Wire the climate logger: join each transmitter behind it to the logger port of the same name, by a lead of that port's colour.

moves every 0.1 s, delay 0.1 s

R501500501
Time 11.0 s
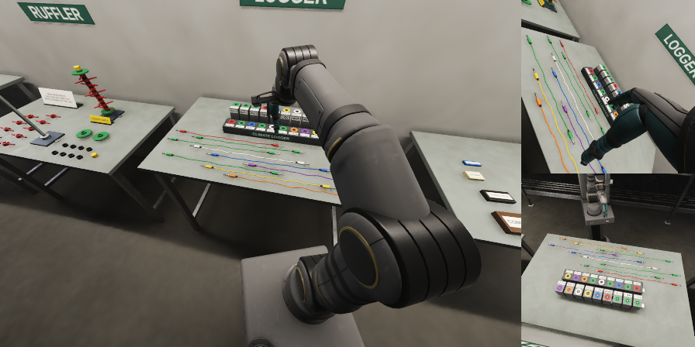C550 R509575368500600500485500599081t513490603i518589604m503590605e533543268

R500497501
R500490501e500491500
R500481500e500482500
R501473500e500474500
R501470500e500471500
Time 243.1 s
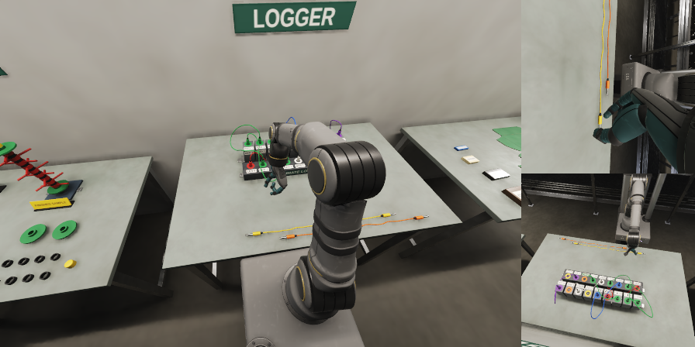C550 R508634346446584498557535425013t513521604i513557605m506536562e531549297

R492519465481518507500
R492521466481517507500
R493524468481518506500
R494527469481517506500
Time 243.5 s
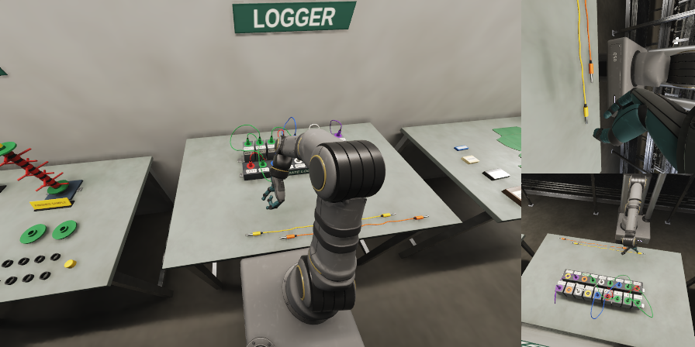C550 R505640335439579492538521410013t513521604i513557605m506536562e532550299

R494531470482516506500
R494535470485514505500
R495532474490510504500
R496527480
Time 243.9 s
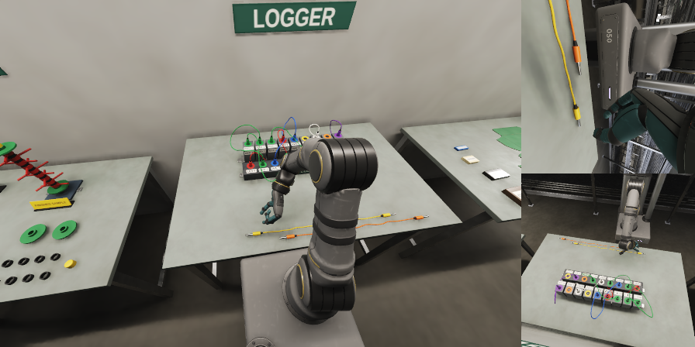C550 R502649325432573489521504402013t513521604i513557605m506536562e533553304

R497517488
hold
hold
hold
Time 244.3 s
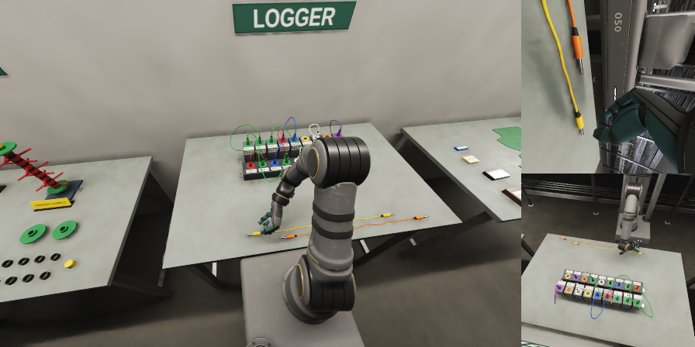C550 R501656320430571489516500401013t513521604i513557605m506536562e533555308

R501500500
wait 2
R497507500500501500500
R493516499500502500500
R491525499500503500500e501514518
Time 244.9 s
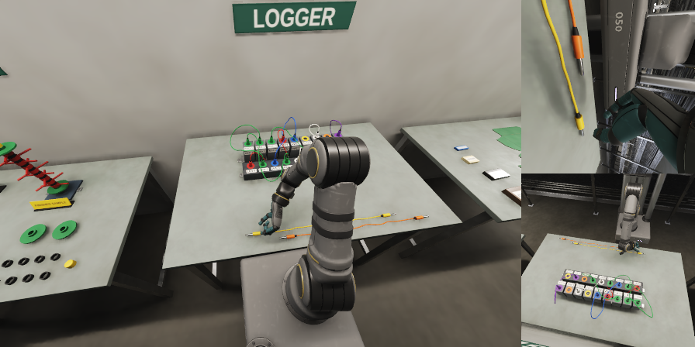C550 R501656320430571489516500401013t513521604i513557605m506536562e533555308

R491530499500504500500e502517521
R494529499
R496524499
R498515499
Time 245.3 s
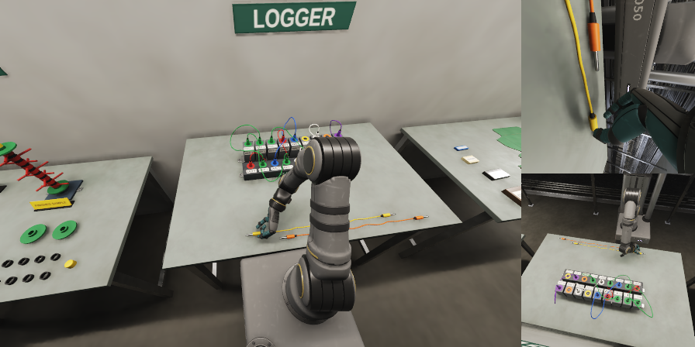C550 R498665319430571491512500401013t513521604i513557605m506536562e533560314

hold
hold
Rt501503500i500498500
R500501501t501505500i500496500
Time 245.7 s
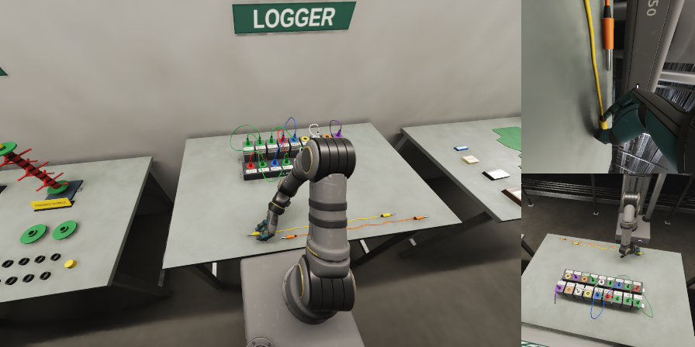C550 R497669319430571492512500401013t512521604i512557605m506536562e533562317

hold
Rt501505500i501495500
Rt501505500i501494500
Rt501505500i501494500
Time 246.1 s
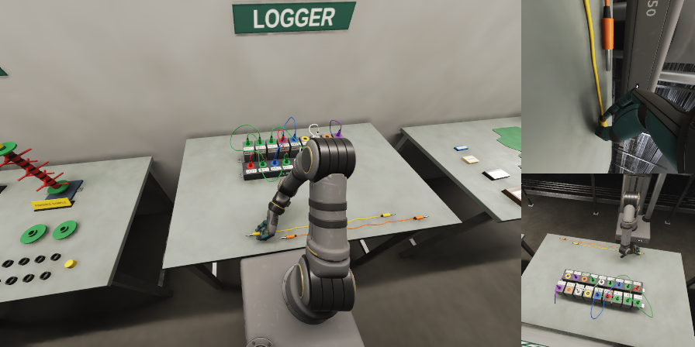C550 R497668319430571492512500401008t512526605i512556606m506536562e533562317

Rt501505500i501492500
Rt500505500i501491499
Ri501491499
Rt501505498i502490497
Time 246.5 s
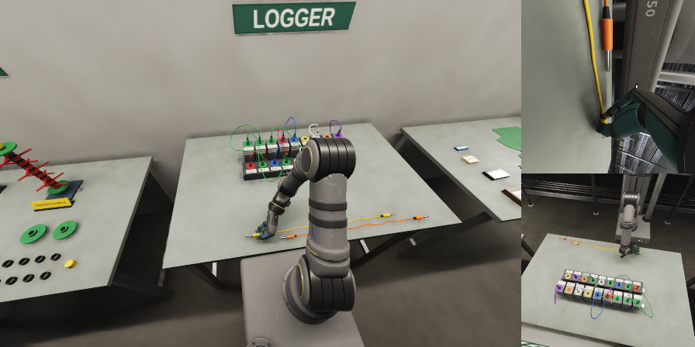C550 R497668319430571491512500401003t512530605i512554607m506536562e533562317

Rt502510496i503485495m500500498
Rt502513495i503481493m500500497
hold
Rt501513495m500500497
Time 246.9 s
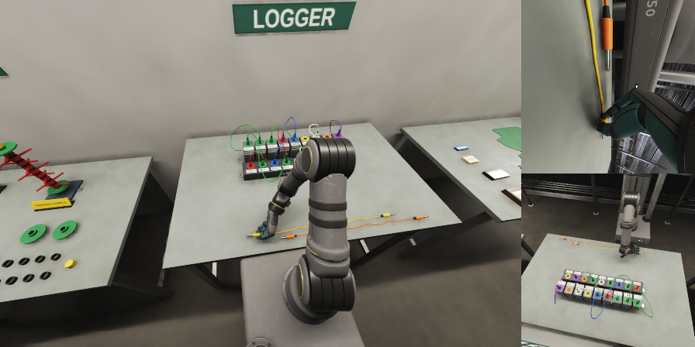C550 R497668319430571491512500401001t513531604i513553607m506537560e533562317

R500502502
Rm500500497
hold
hold
R504494506m500500498
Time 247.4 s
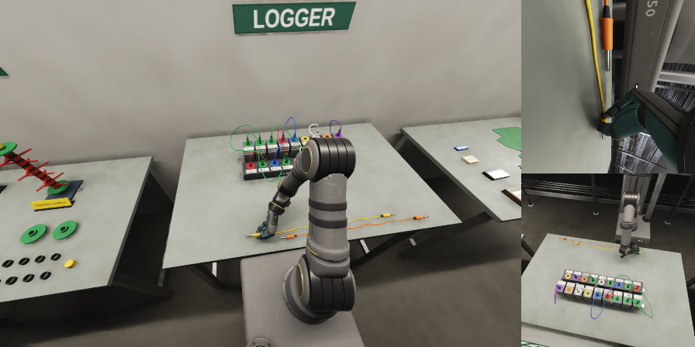C550 R497668319430570491512500401000t513532604i513553607m506537556e533563317

R509486510501500499500
R517473517503497499500
R524464522506494498500t501509497i503486495m500500498
R529461526510490496500t501506498i502490497m500501498
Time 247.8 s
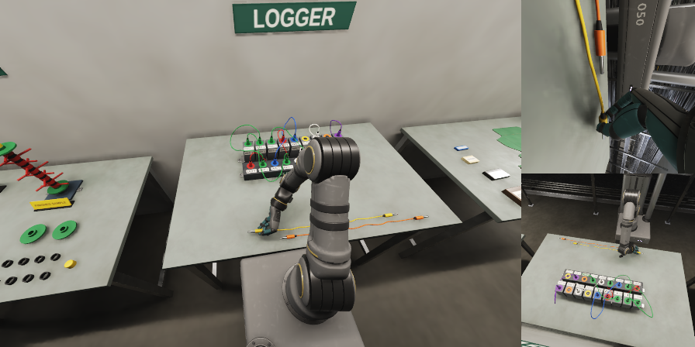C550 R501664322430571492513501401001t513531604i513552606m506537555e534560314

R531463527514487495500t501507498i502490497m500501499
R532468528516484494500t501510497i501489497
R533473529518483493500t501512496i501488496
R534477531518482493500t501513496i502486496
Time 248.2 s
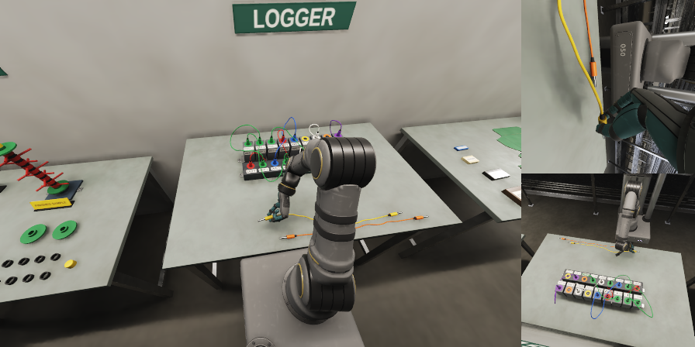C550 R510652331435576493527515405002t513530604i513551606m506538553e534554306

R534480532518482493500t501511497i502488496
R535482532518482493500t501513496i502486495m500500499
R535483532518483493500t501511497i501488496
R536484532519483493500t501508498i501492498
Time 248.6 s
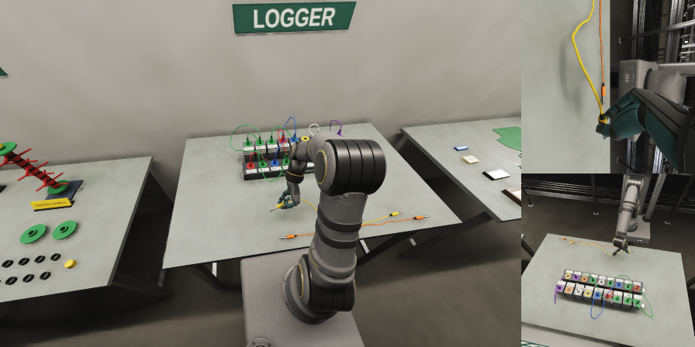C550 R521646340442582497546530416002t512529605i513551606m506538553e534551301

R536485532519483493500m500500501
R536485532519482493500
R536485532518482493500m500500502
R536484532518482493500
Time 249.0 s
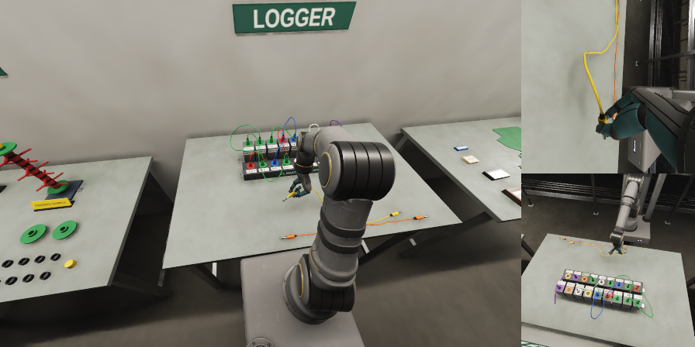C550 R533642351448585504563541434003t513530605i513551606m506538553e535549298

R536485531518483493500
R536485531519483493500
R536485531519483493500t501509497i502490497
R536485532519482493500
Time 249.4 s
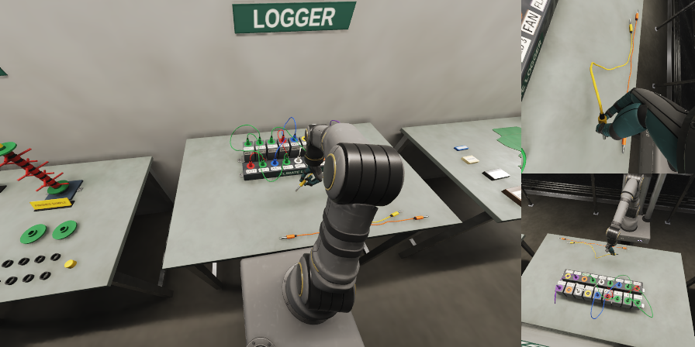C550 R544637361453588512577547457002t513530605i513551606m506538554e536548295

R537485532518482493500t501508497i501491497
R536485532518482493500t501509497i501490497
R536485532519483493500t501511496i501488496m500500499
R536485531519483493500t501512496i502487496
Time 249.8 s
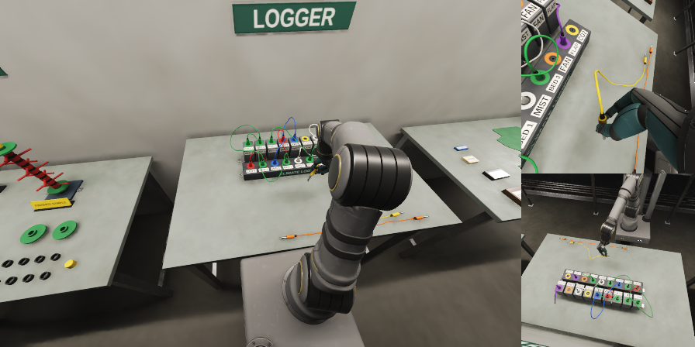C550 R556633371456588520586547482002t513530604i513551606m506538554e537548294

R537485531519483493500t502513496i503486495
R537485531519483493500t502515495i503484494m500500499
R537486532519483493500
R537487532519483493500
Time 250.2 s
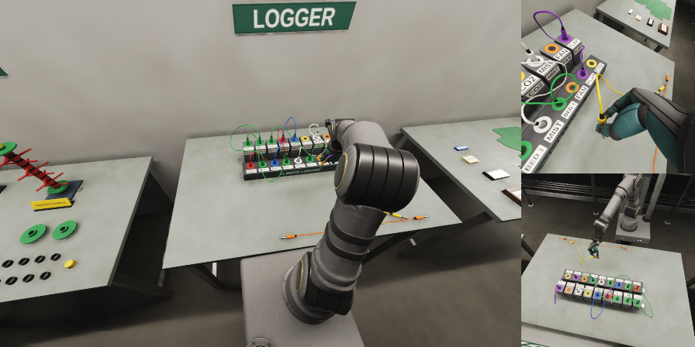C550 R567628381458586530591542508002t513530604i514551606m506538553e540548293

R538489532519483493500
R538491532519482493500
R539493532519482493500
R539496533519483493500
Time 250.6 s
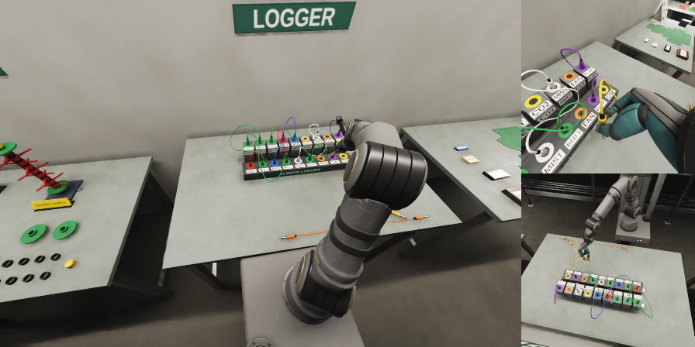C550 R578625391457582538589531533002t513530605i514551606m506538553e545549296

R539499533519483493500
R539502533519483494500e555526505
R539504533519483494500e562535502
R542509535518484494500e566546504
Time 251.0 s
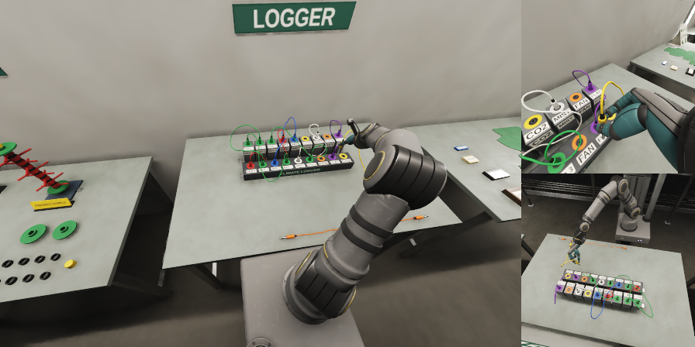C550 R590625402455577545582516554002t513530605i514551606m506538553e557555299

R544515536517485495500e562556508
R539525532513490496500e550558513
R531533525e534552515
R519533516
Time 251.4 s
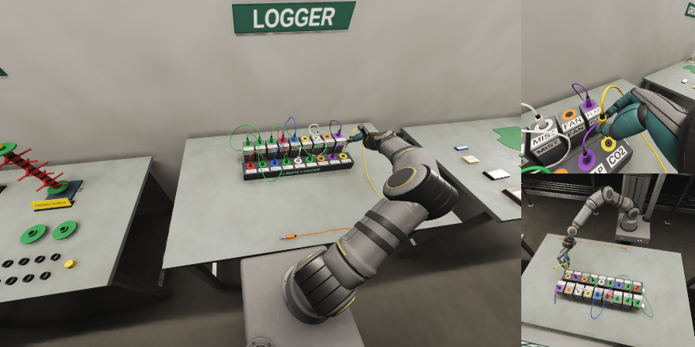C550 R603629412452572550574502568002t513530605i514551606m506538553e576570301

R509528509502499500500
R503518504t502513496i502487496
Rt502509497i501491497
Rt501508498i500492498
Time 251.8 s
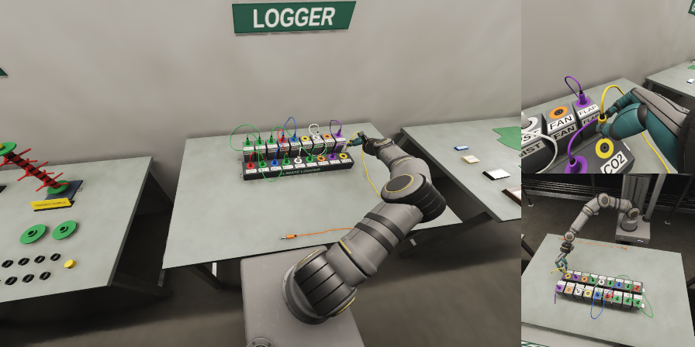C550 R607638415452571551573500569002t513530605i514551606m506538553e581580304

Rm500500501
hold
hold
hold
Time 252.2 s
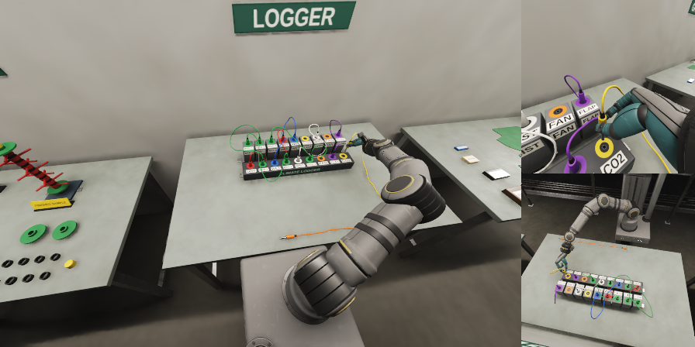C550 R607638416452571551573500569002t514530605i513552607m506538554e581581305

hold
hold
R499499500
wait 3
R500507500
R501513499
R502518499
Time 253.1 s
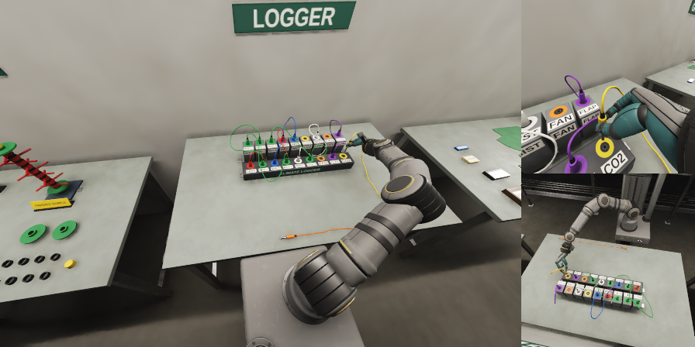C550 R606638416452571551573500569002t514530605i513552607m506538554e582581305

R501517500
R500514500
R500511500
R500509500
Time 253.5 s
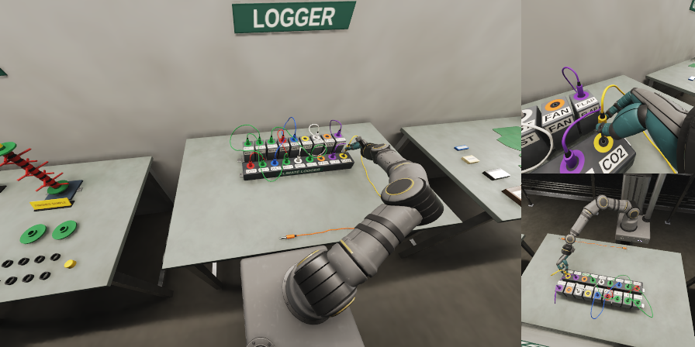C550 R607644415452571551573500569002t514530605i513552607m506538554e583584305

R500508500
hold
hold
hold
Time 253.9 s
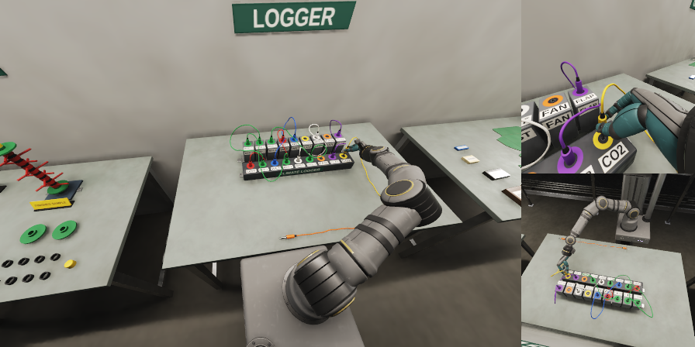C550 R607646415452571551573500569002t514530605i513552607m506538554e584585305

hold
R498502499t500510497i502489497m500500501
R497503498t500516494i503483494
R498505498t501521491i504478490
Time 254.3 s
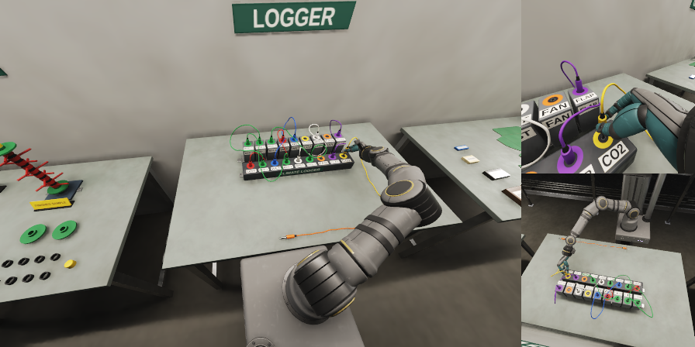C550 R607647415452571551573500569002t513530605i513551607m506538554e584586305

R499507499m500500499
R499510500
R499512500
R498514500t503524489i503474488m500500499
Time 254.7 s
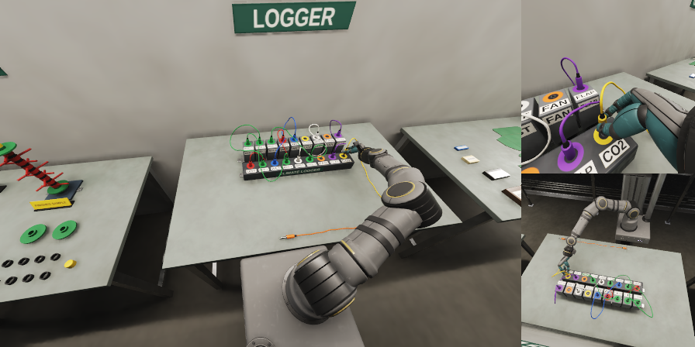C550 R606649415452571552573500568001t513531604i515551606m506538554e585586305

R498516500t503527486i504471485
R498516500t504531483i505467482
R498519500t504533481i506464479
R498520501t505536478i508461475
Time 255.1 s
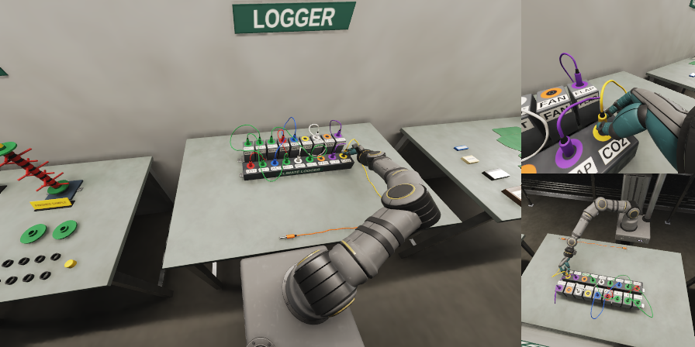C550 R607651415452570552573499568000t514532604i514551606m506538553e586588305

R498519501t504536476i508459472
hold
Rt503529484i506467482
R499507501t500510497i501487496
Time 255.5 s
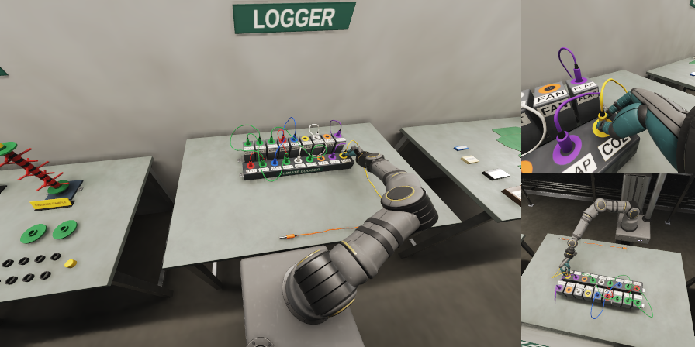C550 R607654415452570553573499568000t515533604i514552606m506538553e587591305

R499502501t500499500i499500500
Rt499498500i500501500
Rt499498500i500501500
R499499501t499498500i500501500
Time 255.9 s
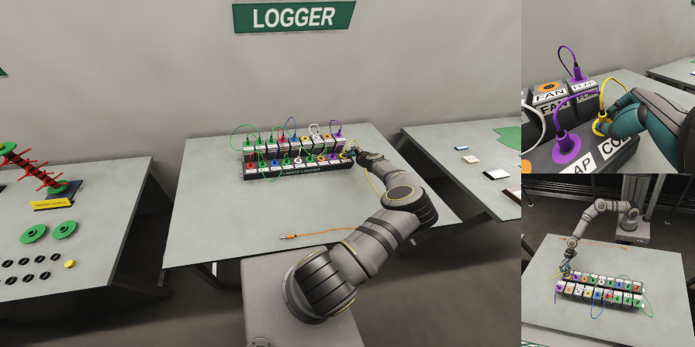C550 R606654415452571552573500569003t515530604i513554607m506538553e586590304

Rt499494500i500504499m500500501
Rt499492500i500506498m500499505
Rt499493500i500503499
Ri499501500m499500505
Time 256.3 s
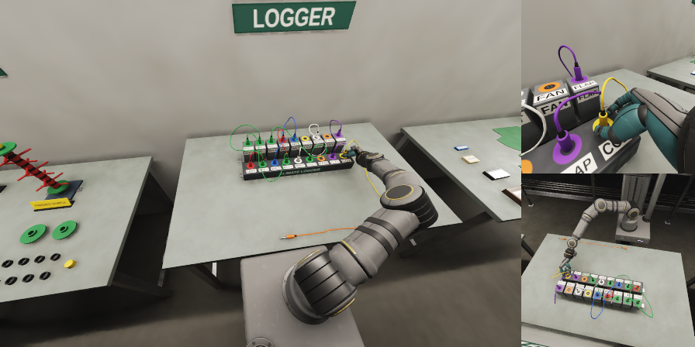C550 R606654415452571551573500569011t514524604i513559605m506537556e586590305

R501498499t499498500i499499500m499500505
R507493494
R514485487i500499500m500500502
R521471480499500499500m500500501
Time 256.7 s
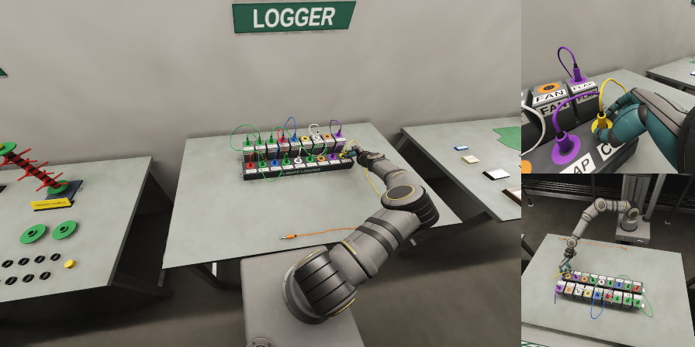C550 R607653414452571551573500569014t513521604i513558605m505536561e586590304

R524459476497500498500m500500501
R522455478492501494500
R518456481487501489500
R514463481483501485500
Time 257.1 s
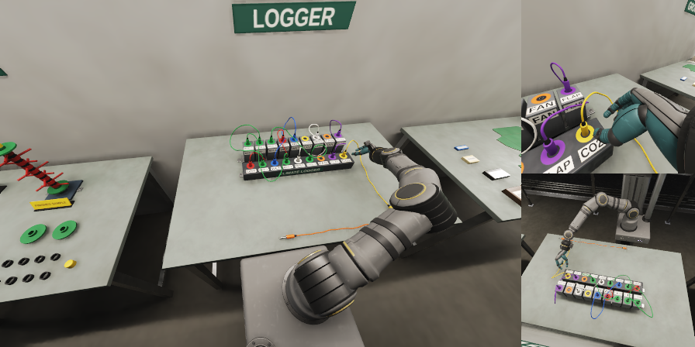C550 R614642407455575548573500568014t513521604i513558605m505536562e585582300

R514470477481502483500
R515479473480502483500
R516487469480502483500
R515495468480502483500
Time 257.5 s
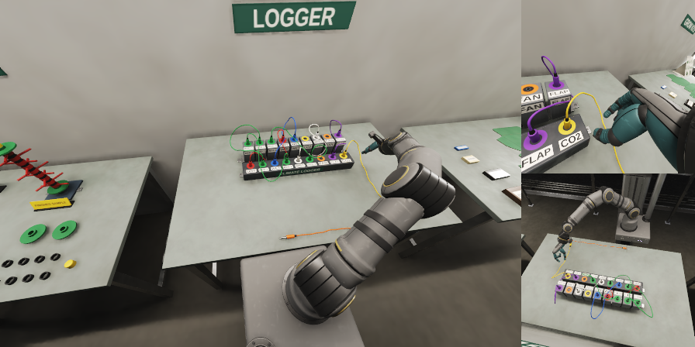C550 R619634399470590532574501567014t513521604i513558605m505536562e575570302

R515500467480502483500
R514504467479502483500
R514507467479501483500
R513509467479501483500
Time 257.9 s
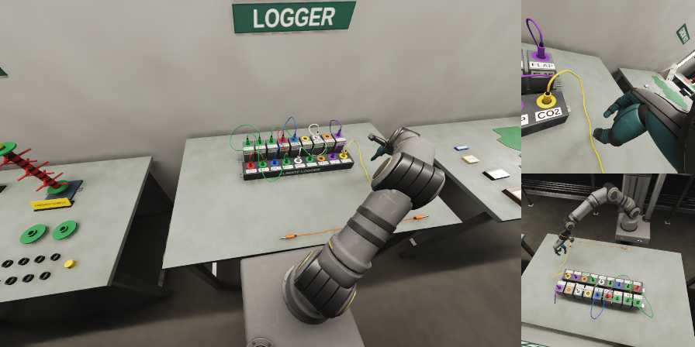C550 R625634388487598512576502565014t513521604i513558605m505536562e567564304

R513509467480501483500
R513510468480502483500
R513510468480502483500
R513510468480502482500
